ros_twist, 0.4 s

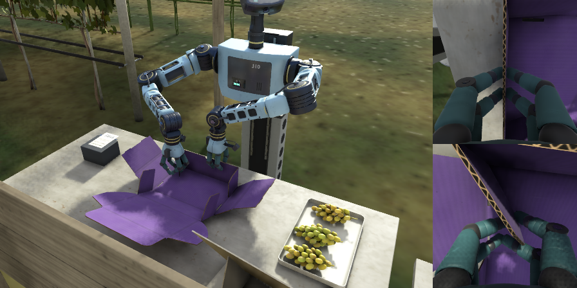R 479 -151 40, 6 1 -100, -9 100 1, 0, tips 17 6 123, 19 19 129, -19 2 123, -19 -8 126. L 398 6 68, 1 0 -100, 100 -2 1, 0, tips 18 7 129, 19 -6 130, -19 -6 130, -19 7 131. Base. Camera 1341 543 856, -73 -42 -53, -49 87 -1

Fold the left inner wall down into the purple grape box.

right_twist: {linear: {x: -0.001, y: 0.010, z: -0.001}, angular: {x: 0.00, y: 0.00, z: 0.00}}
right_gripper: {position: 0.000}
right_thumb: {thumb_x: 0.000, thumb_y: 0.000, thumb_z: 0.000}
right_index: {index_x: 0.000, index_y: 0.000, index_z: 0.000}
right_middle: {middle_x: 0.000, middle_y: 0.000, middle_z: 0.000}
right_ring: {ring_x: 0.000, ring_y: 0.000, ring_z: 0.000}
left_twist: {linear: {x: -0.004, y: 0.006, z: -0.011}, angular: {x: -0.01, y: -0.01, z: 0.03}}
left_gripper: {position: 0.000}
left_thumb: {thumb_x: 0.000, thumb_y: 0.000, thumb_z: 0.000}
left_index: {index_x: 0.000, index_y: 0.000, index_z: 0.000}
left_middle: {middle_x: 0.000, middle_y: 0.000, middle_z: 0.000}
left_ring: {ring_x: 0.000, ring_y: 0.000, ring_z: 0.000}
cmd_vel: {linear: {x: 0.000, y: 0.000}, angular: {z: 0.000}}
